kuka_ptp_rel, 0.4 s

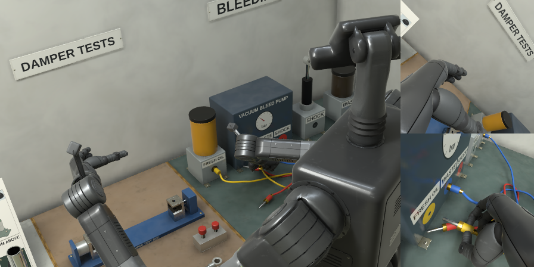R joints 28 29 -35 80 -3 -102 137, 490 -396 38, 35 -14 -93, -35 -93 1, 2, tips 17 35 105, 18 59 108, 7 45 63, -10 42 56, -22 42 51. L joints 38 25 -9 95 68 -61 66, 589 141 387, 14 -97 -17, -96 -18 21, 96, tips 15 12 123, 21 -106 124, 4 -106 125, -13 -107 122, -28 -104 102. Torso joints 396. Base. Camera -305 806 1124, 55 -63 -54, -79 -61 -8

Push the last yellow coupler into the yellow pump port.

R: GRIP(0.0)
